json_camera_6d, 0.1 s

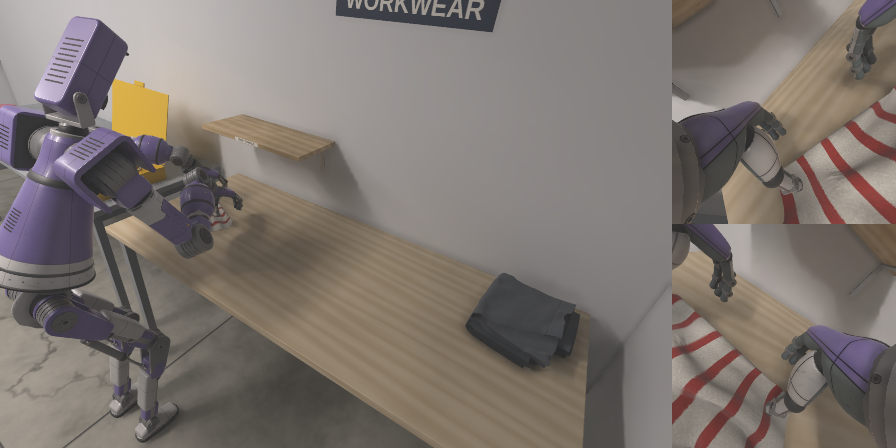R -463 -60 1507, -1 81 59, 70 -41 58, 71, tips 15 4 124, 21 89 126, 4 90 125, -12 90 122. L -561 -149 1640, 1 82 57, -88 27 -38, 72, tips 15 -4 124, 21 -90 126, 4 -90 125, -13 -91 122. Base. Camera 1639, 7 -84 -53
{"right": {"position": [-0.463, -0.060, 1.507], "rotation": [-0.711, -0.417, 0.566, 0.703, -0.414, 0.579], "gripper": 0.071, "thumb": [0.015, 0.004, 0.124], "index": [0.021, 0.089, 0.126], "middle": [0.004, 0.090, 0.125], "ring": [-0.012, 0.090, 0.122]}, "left": {"position": [-0.561, -0.149, 1.640], "rotation": [0.467, 0.500, -0.729, -0.884, 0.273, -0.379], "gripper": 0.072, "thumb": [0.015, -0.004, 0.124], "index": [0.021, -0.090, 0.126], "middle": [0.004, -0.090, 0.125], "ring": [-0.013, -0.091, 0.122]}, "base": [0.000, 0.000, 0.000]}

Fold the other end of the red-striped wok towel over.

{"right": {"position": [-0.472, -0.066, 1.495], "rotation": [-0.724, -0.410, 0.555, 0.690, -0.458, 0.560], "gripper": 0.072, "thumb": [0.015, 0.003, 0.124], "index": [0.021, 0.090, 0.126], "middle": [0.004, 0.090, 0.125], "ring": [-0.012, 0.091, 0.122]}, "left": {"position": [-0.572, -0.154, 1.632], "rotation": [0.475, 0.499, -0.725, -0.879, 0.313, -0.360], "gripper": 0.072, "thumb": [0.015, -0.004, 0.124], "index": [0.021, -0.091, 0.126], "middle": [0.004, -0.090, 0.125], "ring": [-0.013, -0.091, 0.122]}, "base": [0.000, 0.000, 0.000]}
